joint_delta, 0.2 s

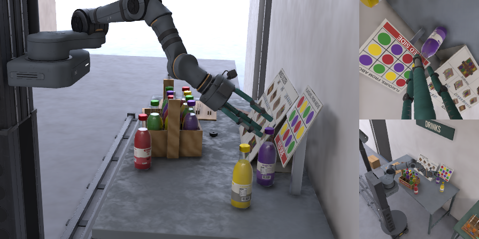R joints -44 81 66 77 100 37 -55, 770 -160 184, 82 0 -57, -57 1 -82, 50. Torso joints 820. Base. Camera 660 -1590 660, -9 95 -31, 99 11 3

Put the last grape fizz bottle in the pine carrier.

R512482515482504494505500
